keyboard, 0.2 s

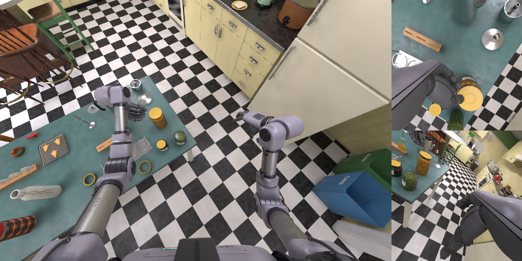R 240 602 251, 0 100 0, -53 0 85, 96, tips 15 -12 123, 26 105 124, 5 106 125, -16 106 122, -40 102 103. L -306 671 386, 74 64 20, 64 -76 10, 14, tips 15 -32 125, 22 -61 125, 5 -61 126, -12 -62 121, -31 -63 109. Base. Camera 888, 0 93 37, 100 0 0

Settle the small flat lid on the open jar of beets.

L> a1 r1
